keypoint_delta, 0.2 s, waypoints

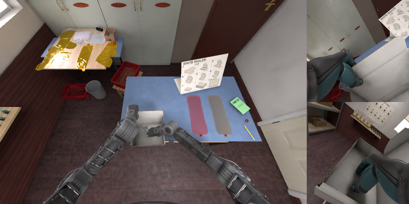R 7 842 120, 0 100 0, -100 0 -3, 37, tips 15 21 125, 21 74 125, 4 73 125, -13 74 122. L -106 617 221, -2 98 18, 4 18 -98, 14, tips 15 -32 125, 21 -61 126, 4 -60 126, -12 -61 122. Base. Head 0 64. Camera 1639, 0 90 44, 100 0 0

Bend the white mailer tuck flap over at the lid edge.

R505521495506496499516501499t500499500i500497501m499500500r500500500 L500501501501499511501501499t500494499i500504499m500501500r500505500 B500500500
